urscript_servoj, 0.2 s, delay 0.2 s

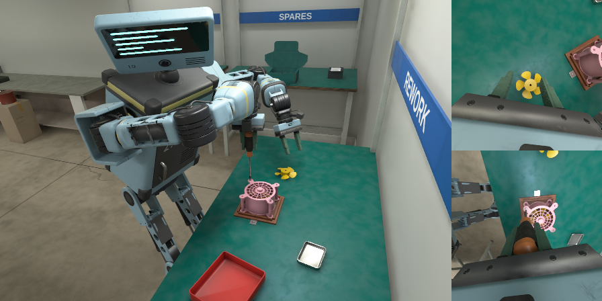R joints 125 -4 -89 97 -78 91 -11, 344 103 232, 3 -4 -100, 93 38 1, 30. L joints 60 86 -49 132 -110 57 21, 419 339 124, 43 -23 -87, -46 -89 0, 55. Torso joints 450. Base. Camera 853 -707 751, -53 69 -49, 81 58 -6
servoj([2.1781, -0.0780, -1.5562, 1.6952, -1.3635, 1.5805, -0.1844]) # right
rq_move(184) # right
servoj([1.0387, 1.4961, -0.8521, 2.3026, -1.9166, 0.9927, 0.3694]) # left
rq_move(128) # left
set_torso([0.450])
set_base([0.000, 0.000, 0.0000])

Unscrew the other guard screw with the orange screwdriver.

servoj([2.2498, -0.0822, -1.6189, 1.6751, -1.2730, 1.5136, 0.7317]) # right
rq_move(255) # right
servoj([1.0415, 1.4974, -0.8497, 2.3045, -1.9142, 0.9947, 0.3698]) # left
set_torso([0.449])
set_base([0.000, 0.000, -0.0003])
